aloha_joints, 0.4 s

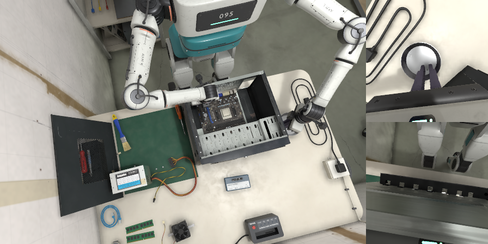R joints 80 27 -114 114 -100 72 -91, 289 -106 741, -18 -6 -98, 0 100 -7, 7. L joints 88 40 -124 77 -83 55 86, 509 298 719, 0 0 -100, 77 -64 0, 13. Torso joints 347. Base. Camera 609 -260 1802, -22 5 -97, 25 97 -1
[1.527, 0.692, -2.169, 1.346, -1.450, 0.955, 1.500, 0.10, 1.396, 0.472, -1.990, 1.981, -1.742, 1.254, -1.587, 0.05, 0.347, 0.000, 0.000, 0.000]

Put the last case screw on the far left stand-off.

[1.527, 0.692, -2.169, 1.346, -1.449, 0.955, 1.500, 0.00, 1.394, 0.471, -1.991, 1.980, -1.744, 1.253, -1.587, 0.04, 0.347, 0.000, 0.000, 0.000]
